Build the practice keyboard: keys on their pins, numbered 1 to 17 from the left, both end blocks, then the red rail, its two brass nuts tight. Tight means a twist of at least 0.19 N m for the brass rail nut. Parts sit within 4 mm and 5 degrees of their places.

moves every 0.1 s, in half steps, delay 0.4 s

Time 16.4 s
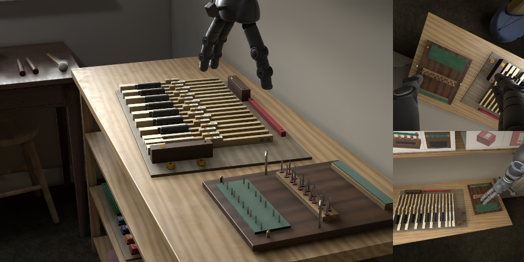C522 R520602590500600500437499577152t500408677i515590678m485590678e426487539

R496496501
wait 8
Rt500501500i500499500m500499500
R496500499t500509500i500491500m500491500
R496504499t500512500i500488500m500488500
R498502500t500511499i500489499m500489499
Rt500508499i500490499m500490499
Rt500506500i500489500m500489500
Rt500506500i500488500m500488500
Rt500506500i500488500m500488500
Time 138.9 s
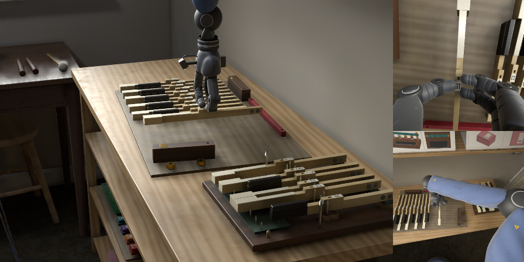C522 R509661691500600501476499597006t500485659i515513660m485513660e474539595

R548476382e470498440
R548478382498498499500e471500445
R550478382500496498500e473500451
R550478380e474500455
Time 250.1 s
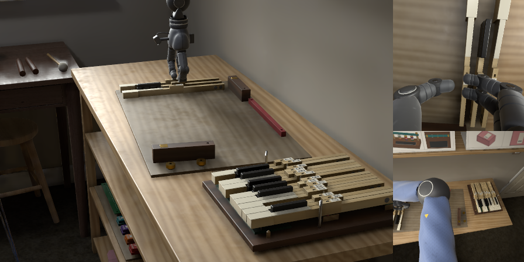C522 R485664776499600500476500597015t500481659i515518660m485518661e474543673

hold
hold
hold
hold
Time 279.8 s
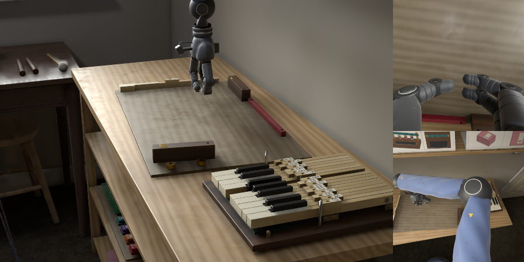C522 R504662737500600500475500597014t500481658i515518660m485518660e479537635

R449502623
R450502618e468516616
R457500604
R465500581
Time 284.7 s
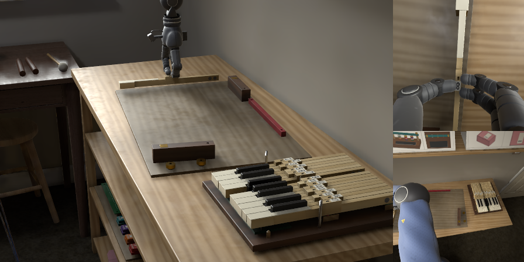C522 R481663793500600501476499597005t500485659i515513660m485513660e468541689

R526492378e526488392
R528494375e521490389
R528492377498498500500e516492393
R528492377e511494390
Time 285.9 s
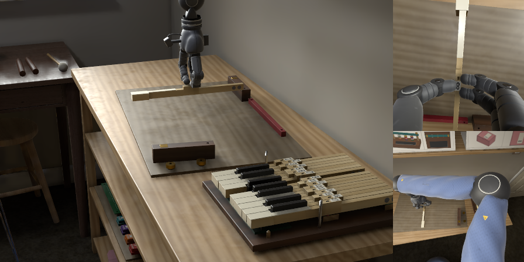C522 R498654723500600501474499597005t500485659i515513660m485513660e476527623

R541492380
R544492381498498500500
R544490383
R544492383498498499500e471504429
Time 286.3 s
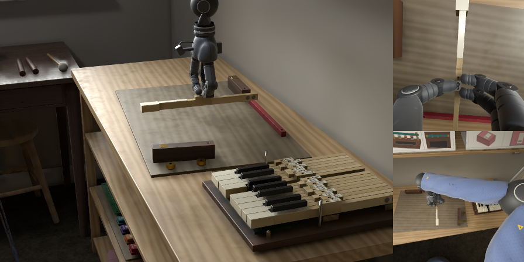C522 R507653696499600501472499596005t500485659i515513660m485513660e472526600

R546492383e471502437
R548492382498498499500e472506441
R551490384e474508447
R551492386500498498500e478510456
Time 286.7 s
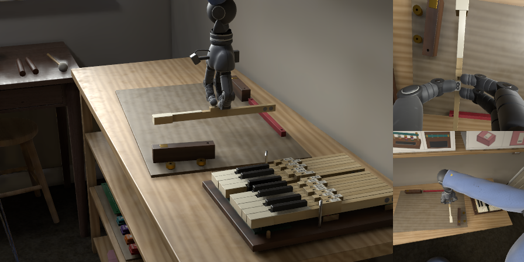C522 R517652669499600501471499596005t500485659i515513660m485513660e466529580

R552492388e480506464
R552490388
R553492387498500499500
R554496389
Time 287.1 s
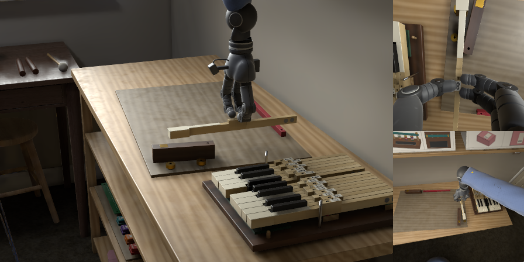C522 R528651643499600501470499595005t500485659i515513660m485513660e459530566

R554500391e501510498
R554502397e508508508
R546502416
R535504435498498499500
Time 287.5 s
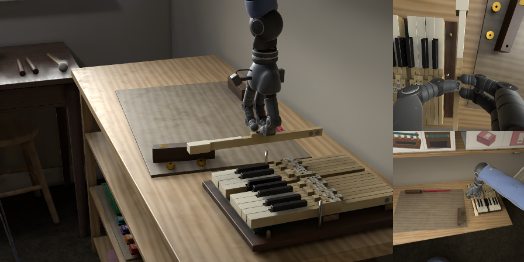C522 R541650617499600501469499595005t500485659i515513660m485513660e455531557

R525506454
R515506471
R507506486
R501502496
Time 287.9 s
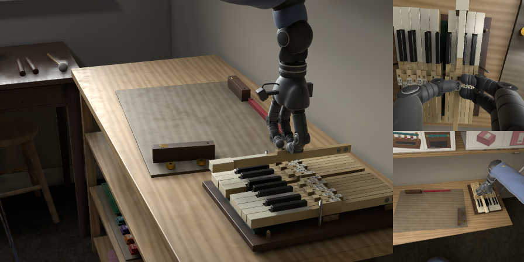C522 R553651594499600501469498595005t500485659i515513660m485513660e454533557

R498500500
hold
hold
hold
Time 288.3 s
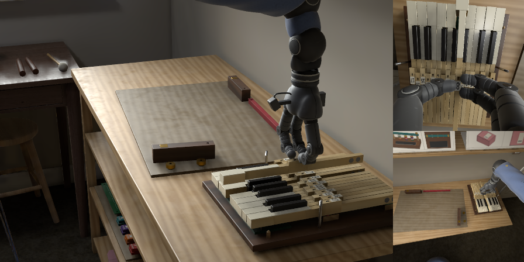C522 R557653586499600501468499595005t500485659i515513660m485513660e456535558

hold
R496494501
R494494501
hold
R497494503
hold
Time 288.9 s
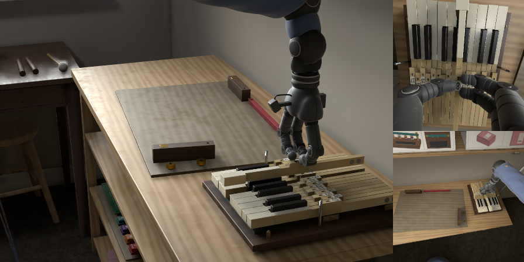C522 R557654586499600500468500595005t500485659i515513660m485513660e456535558

hold
hold
hold
hold
R500498502500500498500
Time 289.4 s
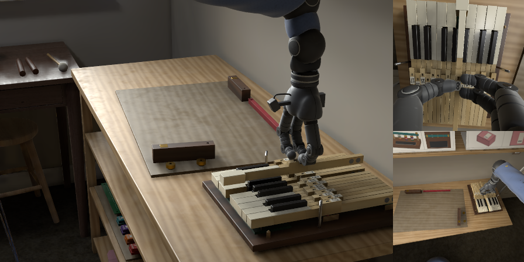C522 R557654587499600500468500595005t500485659i515513660m485513660e456535558

R503500503499502496500
R507502504497502497500e511520510
R509502504497500497500e516528512
R510500506
R505498505
R501496504
R498496500t500508495i500495498
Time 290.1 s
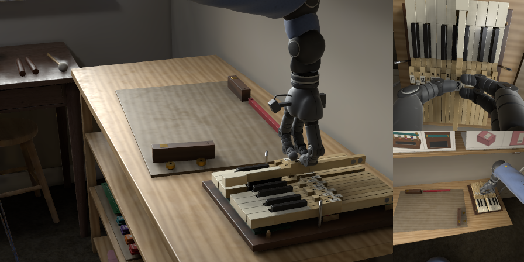C522 R559655587501600499469501595005t500485659i515513660m485513660e457538558

hold
hold
R499498502
R499502502
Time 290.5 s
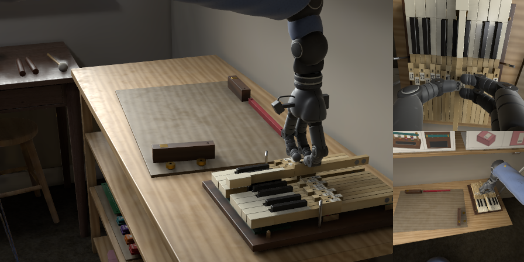C522 R560655588502600499469502595005t500485659i515513660m485513660e457538559

R496506501
R496510501
R496514501
R496514501
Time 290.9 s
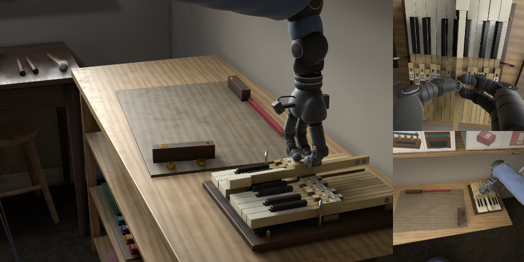C522 R561656587502600499469502595005t500485659i515513660m485513661e457538559

R496514501
R496514501
R498510500
R499506502t500506496i500496498m500495497
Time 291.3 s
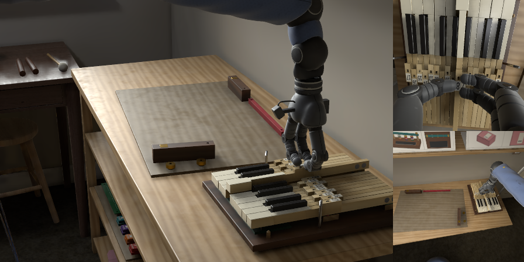C522 R561659588502600499469502595005t500485659i515513660m485513661e458540559

R497502503t500502499i500499500m500498499
Rt500499500i500501500m500501500
Rt500498500i500502500m500502500
Rt500496500i500504500m500504500
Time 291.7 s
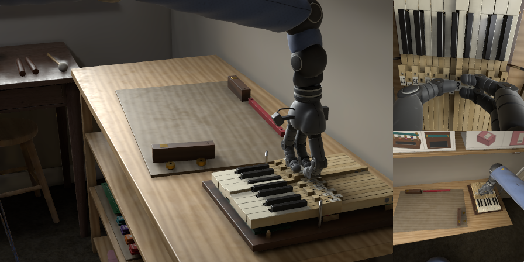C522 R561663587502600499469502595005t500485659i515513660m485513661e458542559

Rt500495500i500504500m500505500
Ri500503500
Rm500502500
hold
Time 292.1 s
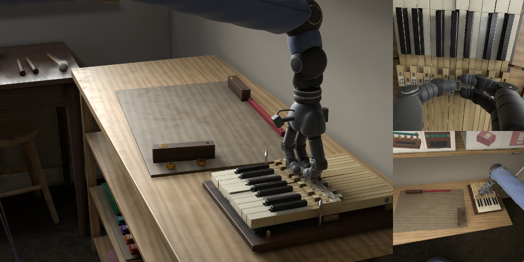C522 R561663588502600499469502595007t500485659i515513660m485513661e458542559

hold
hold
R495484503t500492500i500509500m500508500
R489472507
R471470522
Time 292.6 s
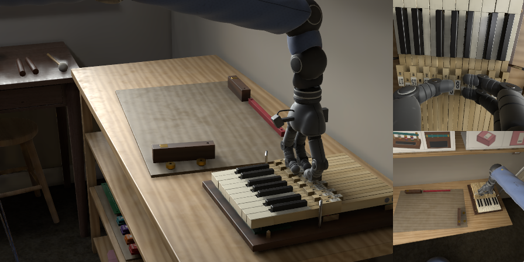C522 R561663588502600499469502595016t500480659i515517660m485518661e458542559

R448478540
R426480558500504500500e481488476
R411482571500508502500
R401488581500508502500t500501500
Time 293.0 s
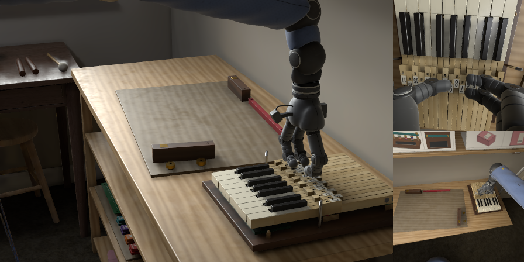C522 R559660589502600499469502595029t500473659i515525660m485524661e457541558

R397498582503510503500
R398504584503510503500e490506484
R399508582503510503500e496506493
R398508584503510503500e500506498
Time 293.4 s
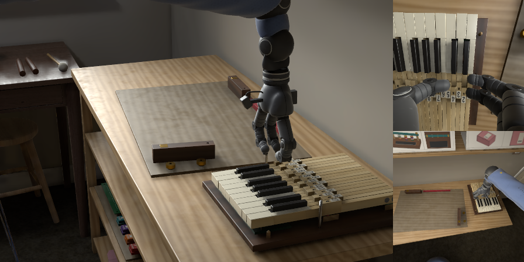C522 R542656602503600498472502596032t500472659i515526661m485526661e452538551

R396510585503510503500e502508501
R400510584503508503500e505506503
R406510578503506503500e511508512
R420508566e511506512
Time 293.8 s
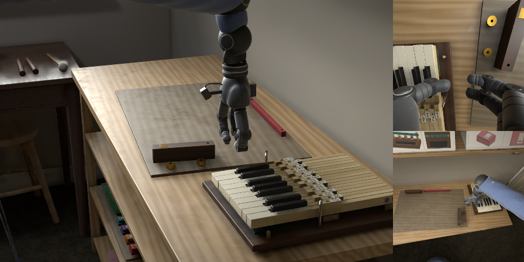C522 R520658620502600499480501598031t500473658i515526661m485526661e448539546

R437506551
R455508534
R473510522
R485510512
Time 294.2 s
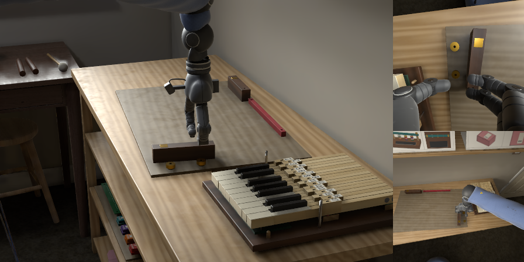C522 R499660637501600500485500599031t500473658i515526661m485526661e449539547

R493506506
hold
hold
hold
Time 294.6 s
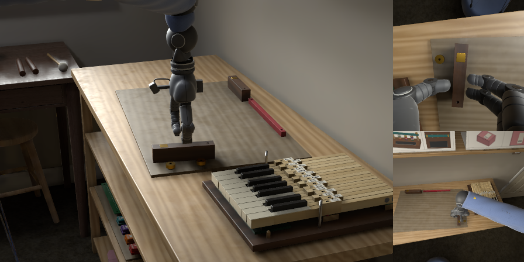C522 R490663644500600500485500599031t500473658i515526661m485526661e451540550

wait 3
R498500500
R498504500
R498512500
R498516500
R498512500
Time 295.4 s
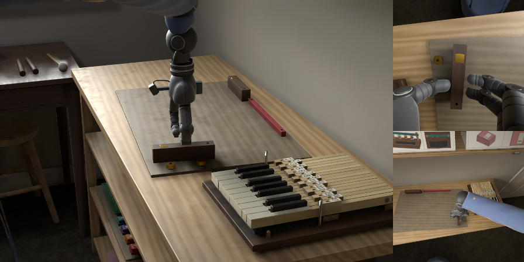C522 R490664644500600501485499599031t500473658i515526661m485526661e452541550

R499506502
hold
R496498501
Rt500504500i500495499m500495499
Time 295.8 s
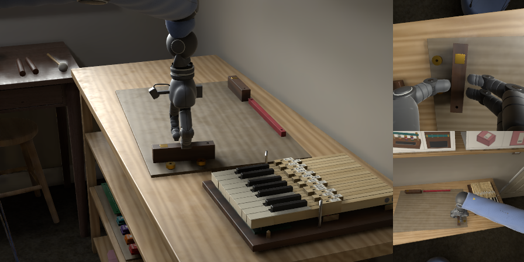C522 R490667644499600501485499599031t500473658i515526661m485526661e452542551

Rt500505500m500494499
Ri500495500
Rt500503500i500495500m500495500
Rt500498500i500499500m500500501
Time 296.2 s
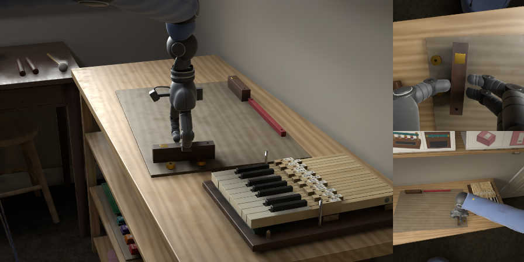C522 R490668644500600501485499599031t500473658i515526661m485526661e453543551

Rt500503497i500497498m500497498
Rt500508495i500494496m500494496
Ri500494497
Rt500510496i500492497m500492497
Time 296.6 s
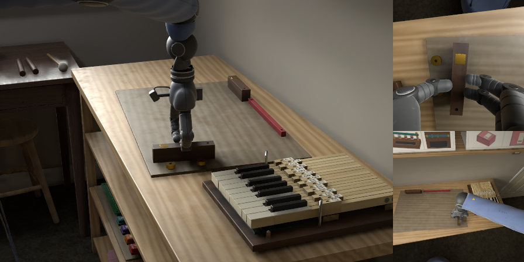C522 R490668644500600501485499599023t500476659i515521661m485521661e453543551

hold
Rt500511495i500491497m500491497
Ri500491496m500490496
hold
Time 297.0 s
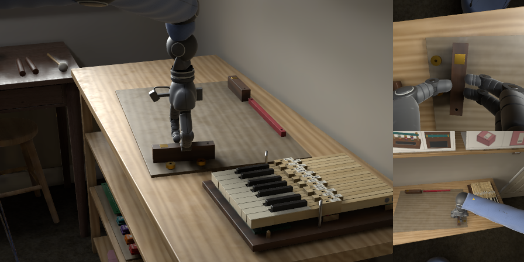C522 R490668644500600501485499599023t500476658i515521660m485521660e453543551

R498496500t500512493i500490495m500490495
R498486500
R500474498
R507464486e485484481
R518456466
R533458436
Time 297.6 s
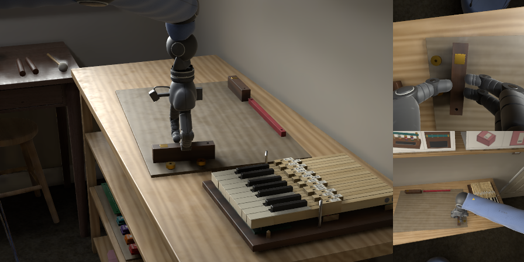C522 R490668644500600501485499599022t500476659i515521660m485521660e452543551

R547464411500498500500
R556468397500496500500e456502449
R559466392498494500500e460498457
R559464392498492499500e466502465
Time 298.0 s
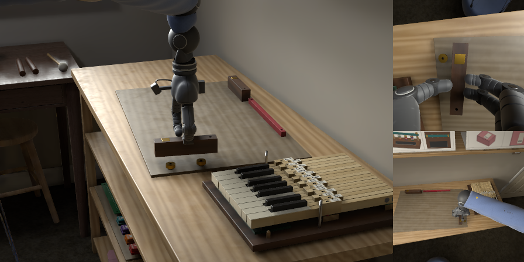C522 R493661640500600501485499599022t500476659i515521660m485521660e449540547

R559468394498492499500e472502472
R560474389498492499500e478506477
R562482387498492499500e486506485
R562486387498492499500e492502492
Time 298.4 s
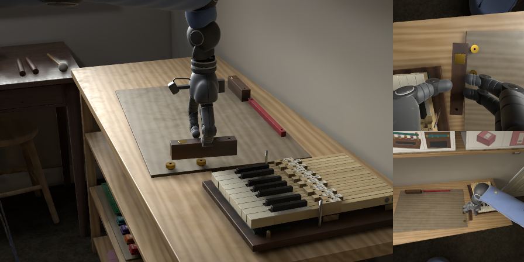C522 R505654618499600502482498598022t500476659i515521660m485521660e440540536

R560486389498492499500e500502500
R560486389498492499500e505500505
R561486391498494499500e514498513
R561486391495494497500e521500519
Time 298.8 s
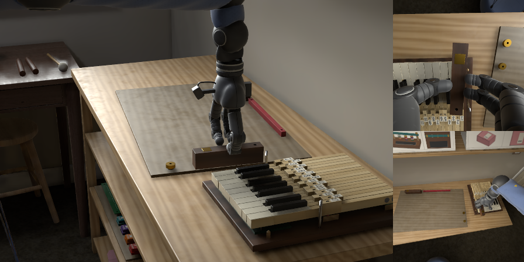C522 R519649593499600502476498597022t500476659i515521660m485521660e434541530

R558486398e527498526
R548488413498498499500e530498529
R538490432e528502528
R525496454e522502523
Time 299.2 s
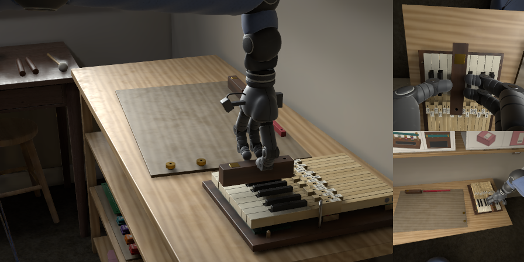C522 R535647565499600502470498595022t500476659i515521660m485521660e434540531

R515500471
R509502485
R503502495
hold
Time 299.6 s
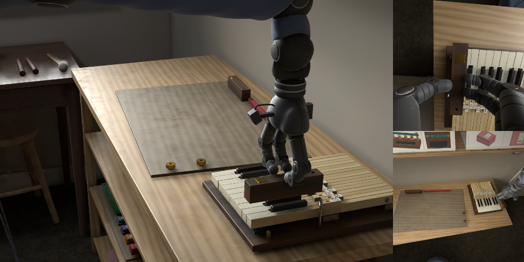C522 R545646548499600502468498595022t500476659i515521660m485521660e438540535

hold
hold
hold
hold
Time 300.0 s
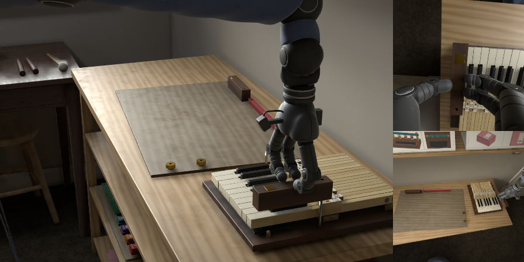C522 R547647543499600501468499595022t500476659i515521660m485521660e440540537

hold
R497496503
R497498503500500498500
R497500503
hold
R497500503
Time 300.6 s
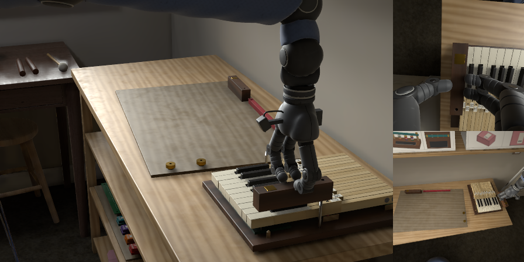C522 R547648544500600501468499595022t500476659i515521660m485521660e440540537

R497502503
R497506503
R497508503
R496506501
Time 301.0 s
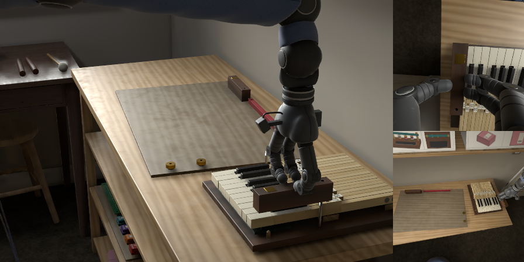C522 R547648544500600500468500595022t500476659i515521660m485521660e440540536

R496502501
hold
hold
hold
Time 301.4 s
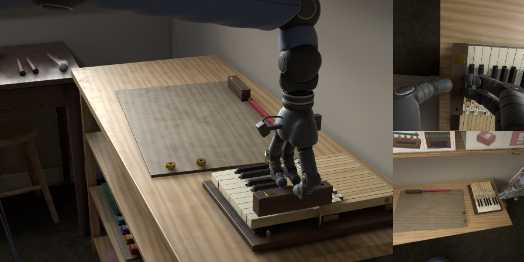C522 R547651544500600500468500595022t500476659i515521660m485521660e440541536

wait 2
R496502501
R496508501
R499516502
R499524502
R496530501
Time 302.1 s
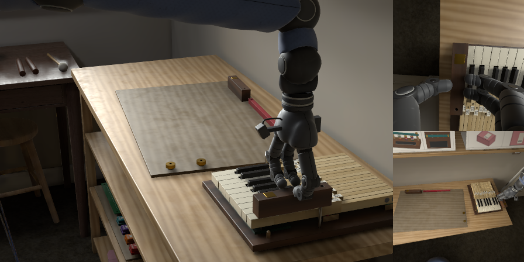C522 R547651544500600500468500595022t500476659i515521660m485521660e440542536

R496532501i500490496m500489494
R496528501
R496524501
R496516501
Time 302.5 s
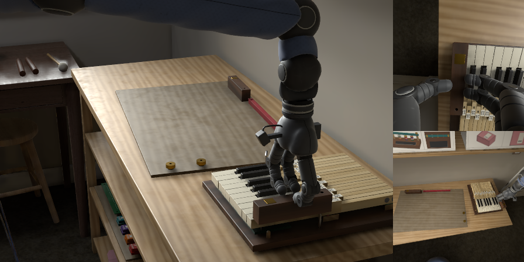C522 R547657544500600500468500595022t500476659i515521660m485521660e441544536

R497510503t500509495i500493497m500492496
Rt500503499i500497499m500497499
Rt500499500i500501500m500501500
Rt500498500i500503500m500503500
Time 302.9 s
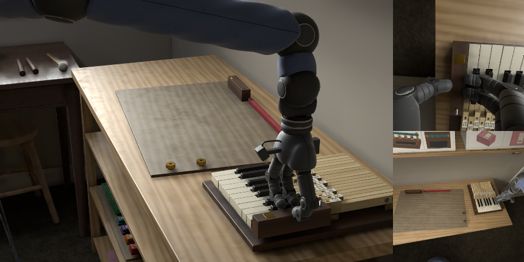C522 R547663544500600500468500595022t500476659i515521660m485521660e441547536

Rt500496500i500504500m500504500
Rt500497500
hold
hold
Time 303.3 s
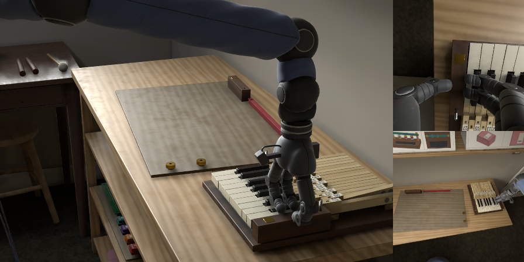C522 R547665544500600501468500595022t500476659i515521660m485521660e441548536

Rm500502501
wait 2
Rm500502501
hold
R498494500t500499500i500502500m500504501
R497484503m500505501
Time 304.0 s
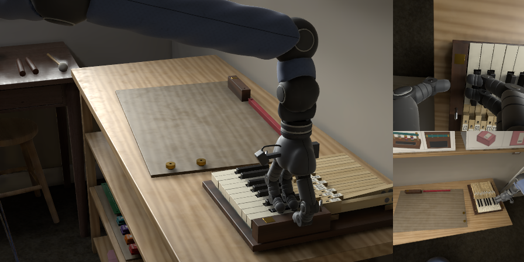C522 R547665544500600501468500595030t500472659i515524660m485524660e441548536

R497474511i500501500
R494476534e509490512
R493482562m500501500e515490517
R494486590500498500500m500498500e520496522
R494488613500494500500t500501500m500498499e523494527
R492490622500490500500e529492534
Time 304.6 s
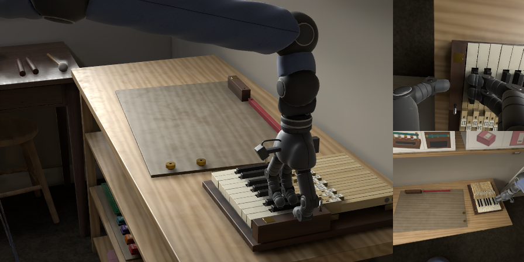C522 R547662547500600501468500595033t500471659i515526661m485528661e441546536

R491488626502484500500e532494537
R490488631502478501500e534492543
R490488629500474502500e538490550
R492488630500470500500e539486554
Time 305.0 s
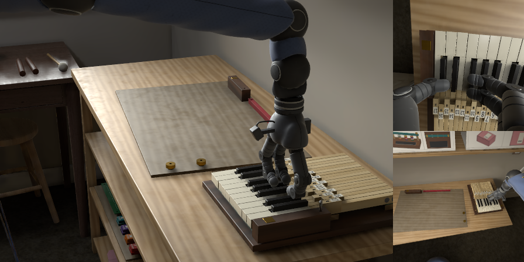C522 R546660567501600500465500594032t500472659i515526661m485527661e443544539

R492490628502468500500
R492492628502466501500
R492496628500466502500
R492498628500468500500e541492572
